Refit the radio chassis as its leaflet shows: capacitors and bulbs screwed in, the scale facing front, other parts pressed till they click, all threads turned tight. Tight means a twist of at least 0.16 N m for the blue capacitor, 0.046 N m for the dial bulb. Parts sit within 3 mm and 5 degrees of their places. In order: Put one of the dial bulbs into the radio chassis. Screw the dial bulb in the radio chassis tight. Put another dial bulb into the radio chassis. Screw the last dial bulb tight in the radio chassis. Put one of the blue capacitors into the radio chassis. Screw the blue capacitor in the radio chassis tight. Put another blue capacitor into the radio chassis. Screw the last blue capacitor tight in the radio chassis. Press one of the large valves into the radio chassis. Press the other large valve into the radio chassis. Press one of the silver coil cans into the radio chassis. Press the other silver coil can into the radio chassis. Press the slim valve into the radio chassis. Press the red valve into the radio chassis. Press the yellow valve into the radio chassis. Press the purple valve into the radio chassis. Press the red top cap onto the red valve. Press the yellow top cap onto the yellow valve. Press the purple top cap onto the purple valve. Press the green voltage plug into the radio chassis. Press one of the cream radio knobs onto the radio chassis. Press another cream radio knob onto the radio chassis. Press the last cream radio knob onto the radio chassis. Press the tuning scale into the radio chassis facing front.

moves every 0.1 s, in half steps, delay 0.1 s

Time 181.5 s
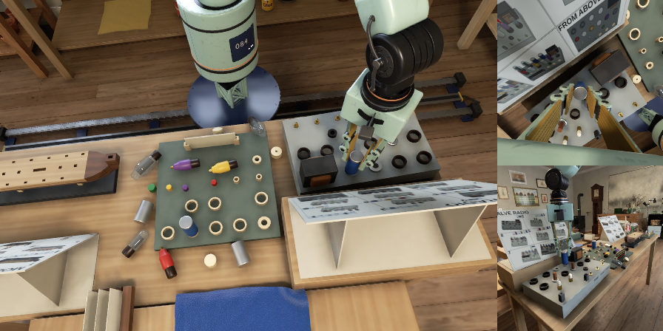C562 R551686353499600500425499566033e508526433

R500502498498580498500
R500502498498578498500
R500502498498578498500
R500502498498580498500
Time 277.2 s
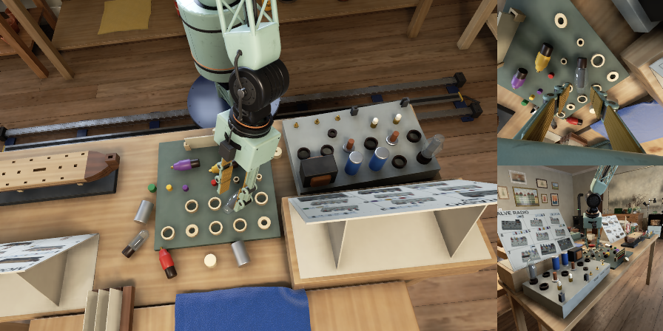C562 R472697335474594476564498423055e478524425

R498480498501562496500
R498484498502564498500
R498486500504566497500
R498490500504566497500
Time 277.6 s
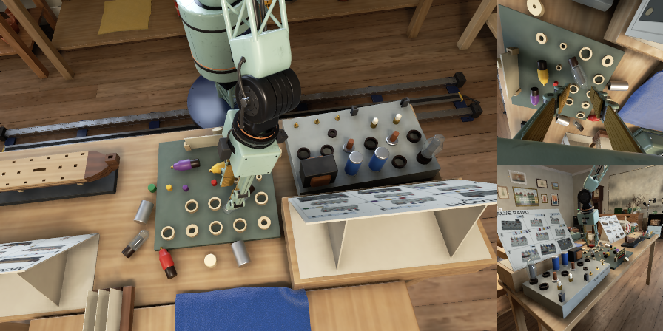C562 R472693335470595491522497402055e480526423

R498492498504566497500
R498492498504564499500
R498494498506564499500
R498496498506564497500
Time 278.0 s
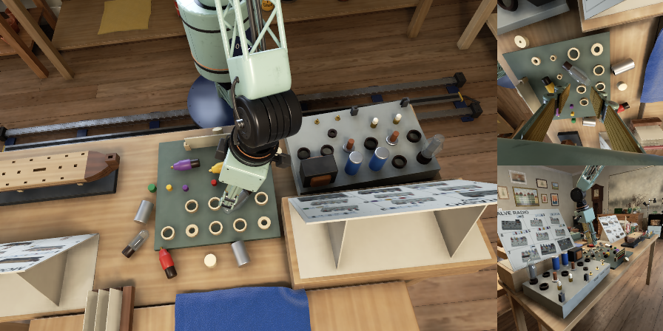C562 R472690335471595508472499404055e479532417

R496496499508564499500
R496496501510566498500
R498498498510566498500
R496496499512564498500
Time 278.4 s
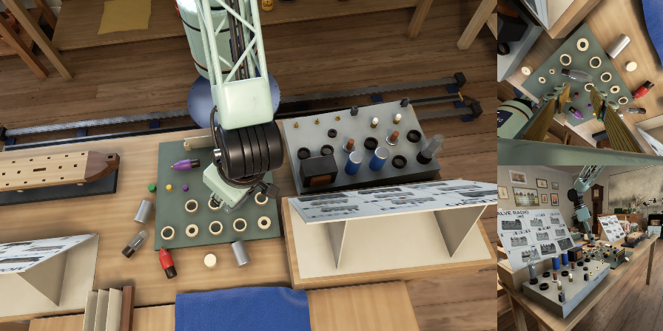C562 R471689334480595525430504429055e475539409

R498498498514564498500
R498502498516564497500
R498500500518562497500
R498502498520562497500
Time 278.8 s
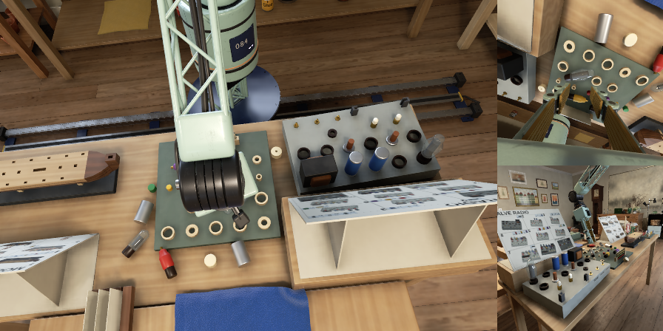C562 R471688334494592538407508465055e467547402

R496502499522562497500
R496504499524562496500
R496506499528562496500
R498510498530560495500
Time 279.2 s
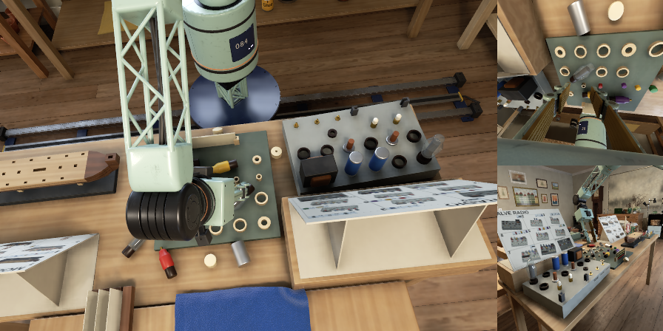C562 R471688334515586549401510512055e457556395

R498512498531556493500
R498512498529548493500
R496520499527542494500
R498528500523532492500
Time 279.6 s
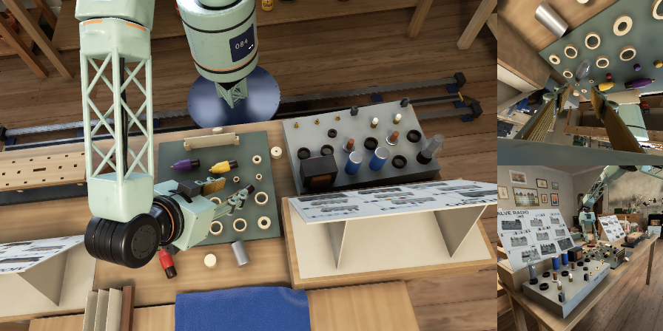C562 R471690333541573555417504556055e446567388

R498534500517524493500
R500532500
R500520500502504498500
R498512500
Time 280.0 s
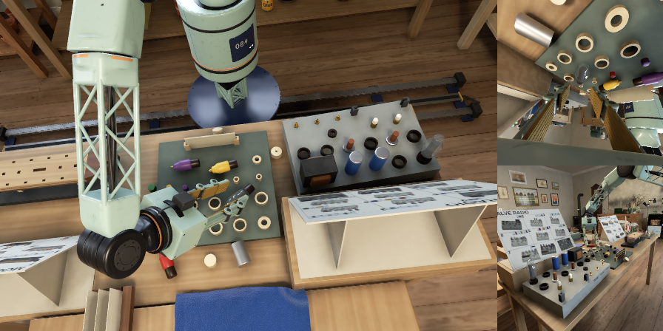C562 R471696333551566556426500567055e439576384

R498504500500500500500
hold
R500500500
hold
hold
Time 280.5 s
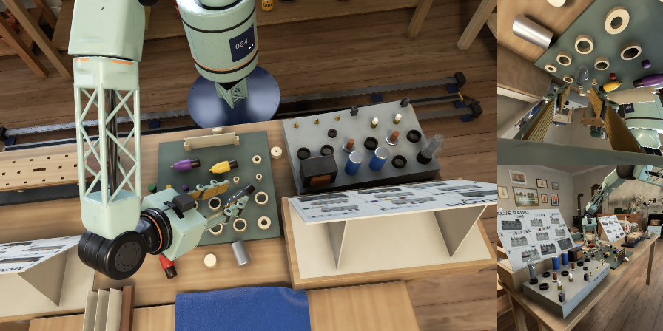C562 R471697333551565556426500567055e439577384

hold
R500506500
R500514500
R500528502500502500500
R500536502
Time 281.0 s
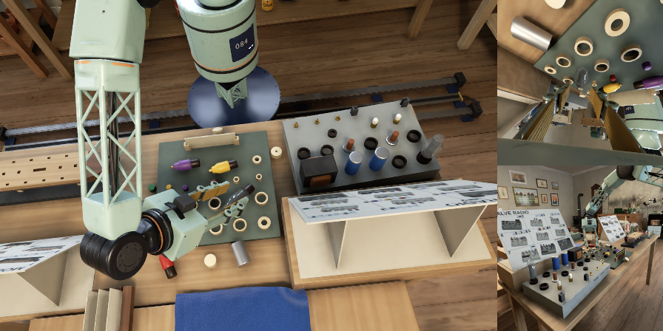C562 R471699333551565556426500567055e439578384

R500540500
R500540500
R500532500
R500518500
